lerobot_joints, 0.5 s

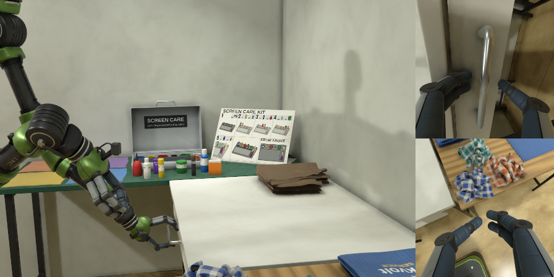R joints 41 0 119 47 -99 73, 487 -442 1009, 51 -24 -83, -36 -93 5, 8, tips 0 -13 146, 12 11 147, -12 12 147. L joints -19 12 42 -25 -24 39, 625 104 719, 96 0 -29, -29 0 -96, 46, tips 0 32 145, 12 -30 145, -12 -31 145. Torso joints 698. Base. Camera 557 -1418 1326, 13 98 -17, 99 -13 -2
{"right_j1.pos": 41.1, "right_j2.pos": 0.0, "right_j3.pos": 119.0, "right_j4.pos": 46.8, "right_j5.pos": -99.1, "right_j6.pos": 72.7, "right_grip.pos": 6, "right_thumb_x.pos": 0.0, "right_thumb_y.pos": -12.9, "right_thumb_z.pos": 145.6, "right_index_x.pos": 11.5, "right_index_y.pos": 11.4, "right_index_z.pos": 146.6, "right_middle_x.pos": -11.5, "right_middle_y.pos": 12.2, "right_middle_z.pos": 146.5, "left_j1.pos": -18.5, "left_j2.pos": 11.9, "left_j3.pos": 42.3, "left_j4.pos": -25.5, "left_j5.pos": -24.3, "left_j6.pos": 39.3, "left_grip.pos": 36, "left_thumb_x.pos": 0.0, "left_thumb_y.pos": 32.2, "left_thumb_z.pos": 145.3, "left_index_x.pos": 11.5, "left_index_y.pos": -30.0, "left_index_z.pos": 145.1, "left_middle_x.pos": -11.5, "left_middle_y.pos": -31.3, "left_middle_z.pos": 144.7, "t1.pos": 698.5, "forward.pos": 0.0, "left.pos": 0.0, "turn_left.pos": 0.0}

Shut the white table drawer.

{"right_j1.pos": 41.0, "right_j2.pos": 0.1, "right_j3.pos": 118.8, "right_j4.pos": 46.7, "right_j5.pos": -99.0, "right_j6.pos": 72.7, "right_grip.pos": 6, "right_thumb_x.pos": 0.0, "right_thumb_y.pos": -13.3, "right_thumb_z.pos": 145.4, "right_index_x.pos": 11.5, "right_index_y.pos": 11.7, "right_index_z.pos": 146.7, "right_middle_x.pos": -11.5, "right_middle_y.pos": 12.4, "right_middle_z.pos": 146.5, "left_j1.pos": -18.3, "left_j2.pos": 13.3, "left_j3.pos": 41.1, "left_j4.pos": -24.9, "left_j5.pos": -24.1, "left_j6.pos": 38.6, "left_grip.pos": 50, "left_thumb_x.pos": 0.0, "left_thumb_y.pos": 32.3, "left_thumb_z.pos": 145.2, "left_index_x.pos": 11.5, "left_index_y.pos": -48.5, "left_index_z.pos": 147.9, "left_middle_x.pos": -11.5, "left_middle_y.pos": -47.5, "left_middle_z.pos": 148.6, "t1.pos": 698.8, "forward.pos": 0.0, "left.pos": 0.0, "turn_left.pos": 0.0}
